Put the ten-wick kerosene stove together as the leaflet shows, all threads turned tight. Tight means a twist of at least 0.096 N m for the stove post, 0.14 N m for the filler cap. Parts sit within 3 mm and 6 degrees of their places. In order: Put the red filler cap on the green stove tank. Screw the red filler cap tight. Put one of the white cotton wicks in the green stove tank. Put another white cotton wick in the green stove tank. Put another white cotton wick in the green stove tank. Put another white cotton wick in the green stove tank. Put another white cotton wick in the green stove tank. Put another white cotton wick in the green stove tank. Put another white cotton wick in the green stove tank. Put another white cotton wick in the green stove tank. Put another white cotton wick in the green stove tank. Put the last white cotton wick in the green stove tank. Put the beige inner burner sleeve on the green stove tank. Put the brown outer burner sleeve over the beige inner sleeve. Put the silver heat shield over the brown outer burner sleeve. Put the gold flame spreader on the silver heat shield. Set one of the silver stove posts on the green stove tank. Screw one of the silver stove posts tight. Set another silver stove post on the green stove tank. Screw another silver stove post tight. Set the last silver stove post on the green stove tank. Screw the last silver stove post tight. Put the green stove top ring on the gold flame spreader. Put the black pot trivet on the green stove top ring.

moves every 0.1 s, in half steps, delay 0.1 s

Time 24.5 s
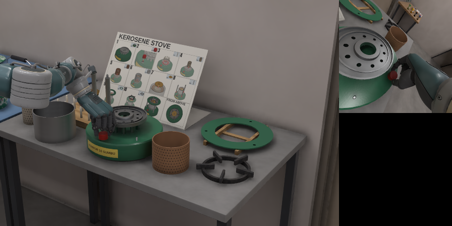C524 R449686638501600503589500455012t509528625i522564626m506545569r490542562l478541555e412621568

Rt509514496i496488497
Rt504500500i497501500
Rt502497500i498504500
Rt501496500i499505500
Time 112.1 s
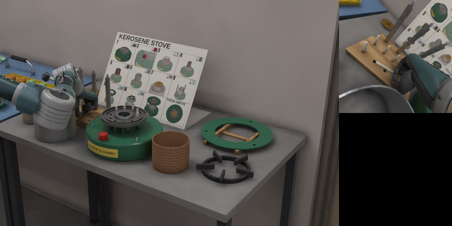C524 R422703705500600500545500589000t517539607i519552608m506543574r490540566l478539559e419650600

Rt501502498i501497498m500500499r500500499l501500499
R498504500m500500497r500500497l501500498
R498504500l501500497
Rt500502499m500500497r500500497
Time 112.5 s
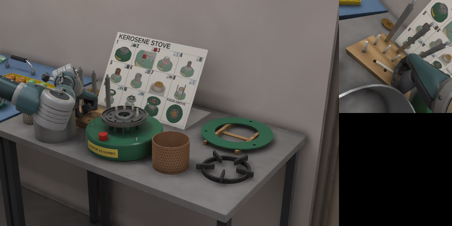C524 R422703705500600500545500589000t518540606i520551607m506543572r490540564l479539558e419650600

Rm500500497r500501498l500501498
Rm500500497
hold
Rr499500499
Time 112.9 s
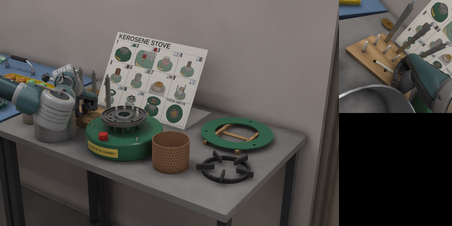C524 R422703705500600500545500589000t518540606i520551607m506543568r490541561l479540555e419650600

hold
R498498500t500501500i500499500
R498494500t500496501i499505501m500500502r500500502l500500502
R498492500t500491501i499511501m500500505r500499504
Rt500491500i498512500m500500505r500499505
Rm500500502r500500502l500500502
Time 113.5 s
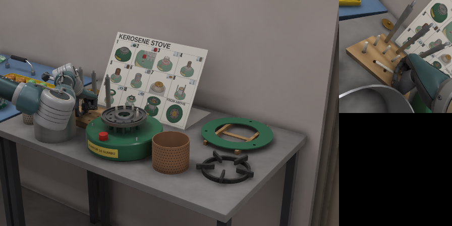C524 R422702705500600500545500589002t518534607i519559608m507543572r490540564l478540557e419650600

Ri499503500m500500502r500500502
Rr500500501
Rl500499501
R496500502502502504500
R490502504504508508500l501499501
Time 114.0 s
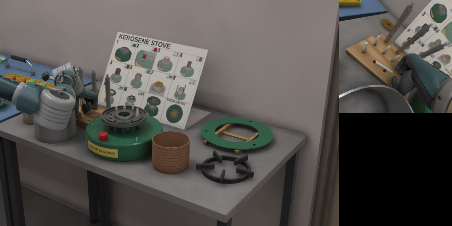C524 R422702705500600500545500589009t517530606i518564608m507543575r490540566l478540559e419650600

R484502505506514512500
R480502507505518516500
R482500507507520518500
R484500505505516514500
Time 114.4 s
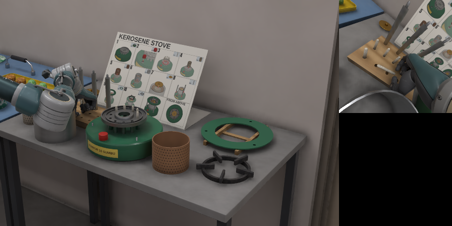C524 R419702707489599505554502584009t517530606i518564608m507543575r490540566l479539560e418652600

R490500504504510508500
R494502502
hold
hold
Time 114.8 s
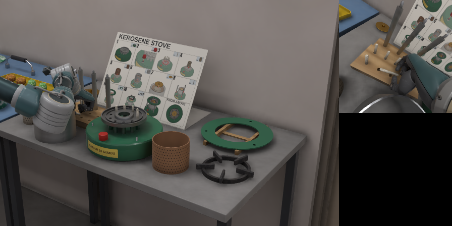C524 R417702708484598508559503580009t517530606i518564608m507543575r490540566l479539560e418652600

hold
hold
R498502500
R498504500
R496504500
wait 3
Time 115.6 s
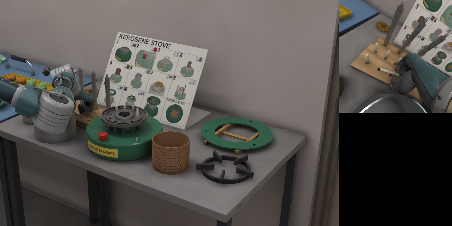C524 R417703708484598508559503580009t517530606i518564608m507543575r490540566l479539560e418653600

Rt500505500i501495500
hold
Ri501495500
Ri500495500
Rt500501500i500495500
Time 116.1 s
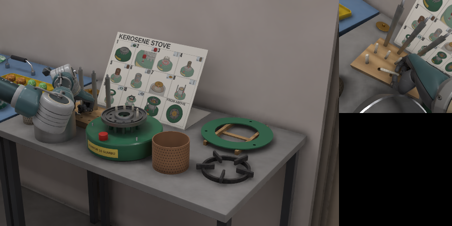C524 R417703708484598508559503580001t517535606i519558608m507543575r490540566l479539560e418653600

Rt500501500i500495500
Rt500502500i501495500
Rt500503500
R498502500t500500499i500498498m500500499r500500499
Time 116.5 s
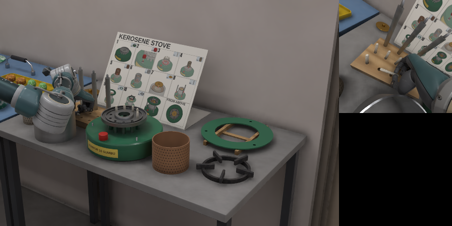C524 R417703708484598508559503580000t517536607i519554609m507543575r490540566l479539560e418653600

R498504500t501503497i501496496m500500497r500500497l500500498
Ri501496497l501500497
R498504500t501505498i501496498m500500497r500500497
Rt500505498m500500497r500500497l501500497
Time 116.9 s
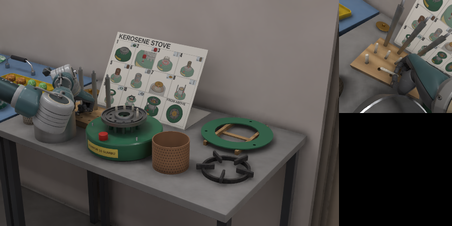C524 R417703708484598508559503580000t518535606i519553608m507543572r490540563l479539557e418653600

R496504500t500504499m500500497r500500497
Rm500500497r500500497l500500498
Rm500500497r500501497l500501498
hold
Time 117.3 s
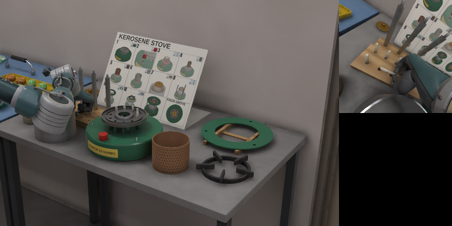C524 R417703708485598508559503580000t518536606i519553608m507543568r490540560l479539554e418653600

Rm500500497l500501498
hold
Rm500501498r500501499l500501499
hold
hold
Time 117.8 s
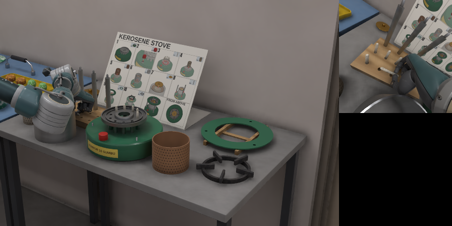C524 R417703708485598508559503580000t518536606i519553608m507544564r490542558l478541552e418653600

Rr499501499
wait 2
R498488500
R500472498
R512450490
R529440479
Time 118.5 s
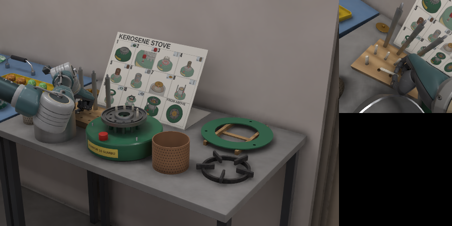C524 R417699708484598508559503581000t518536606i519554608m507544564r489542557l478541552e419650599

R549440466500498500500
R568448455
R578452449500498500500
R580456449500498500500
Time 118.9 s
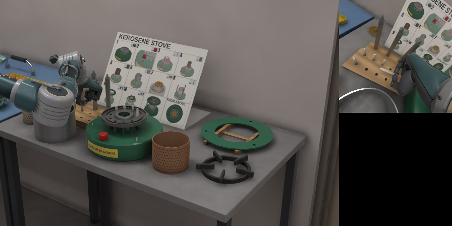C524 R430687700484598508559503581000t518536606i519553608m507544564r489542557l478541552e420641591

R580460447500498500500
R580460447500498500500
R580460447500498500500
R580458449500498498500
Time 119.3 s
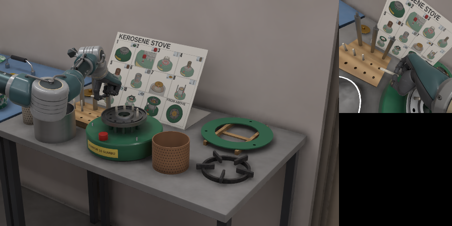C524 R448678688484598508557503582000t518536606i519553608m507544564r489542557l478541552e419634583

R580458447500498498500
R580460447498498500500
R580460447498498500500
R580460449
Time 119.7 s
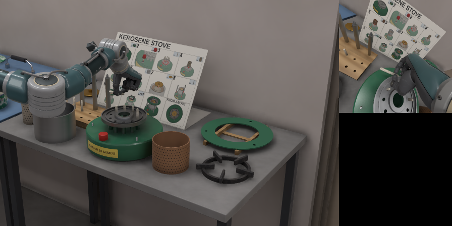C524 R466669677484598507556503583000t518536606i519553608m507544564r489542557l478541552e419631582

R580458447500498498500
R580458447e511492524
R580460449500498498500e513490533
R578466449
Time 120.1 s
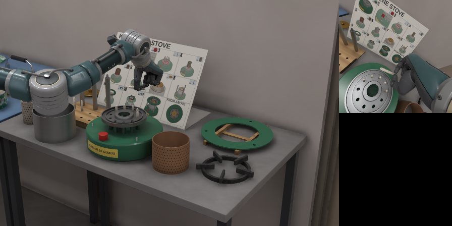C524 R483660665484598507555503584000t518536606i519553608m507544564r489542557l478541552e421630587

R566488457500498500500
R549510466
R529530479
R512540488t500505497
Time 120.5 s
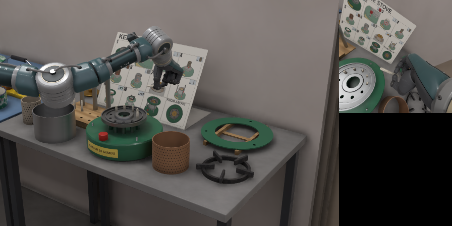C524 R496659657483598507554503584000t518536606i519553608m507544564r489542557l478541552e423630594

R502546496
R498546500
R498544500
R498544500
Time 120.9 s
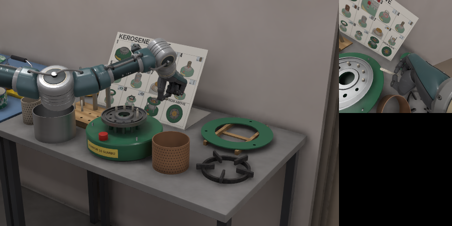C524 R498669656484598507554503584000t518536606i519554608m507544564r489542557l478541552e422633594

R496544500
R496544500
R498542500
R498544500
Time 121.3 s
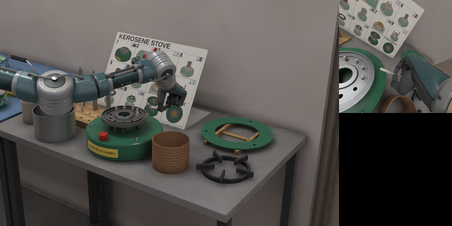C524 R498678656484598507554503584000t518536606i519554608m507544564r489542557l478541552e422636593

R498544500
R496542500500498500500
R496536500
R498528500
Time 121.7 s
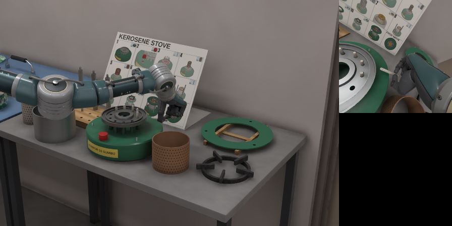C524 R498687656483598507553503585000t518536606i519554608m507544564r489542557l478541552e421639594

R498516500
hold
hold
hold
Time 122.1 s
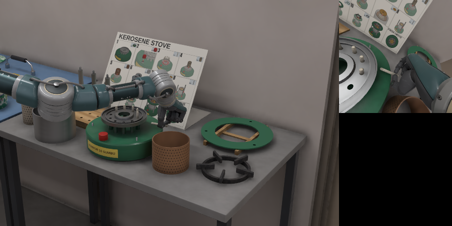C524 R498691656483598507553503585000t518536606i519554608m507544564r489542557l478541552e421640595

hold
hold
R498498500
hold
R496498500
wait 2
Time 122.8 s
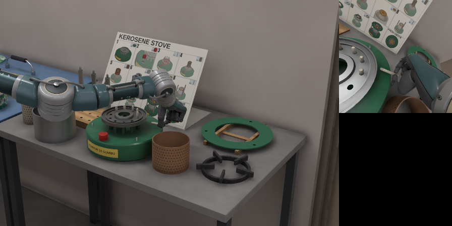C524 R497690656483598507553503585000t518536606i519554608m507544564r489542557l478541552e421640595

R498500498
R498502498
R498506500
R498508502
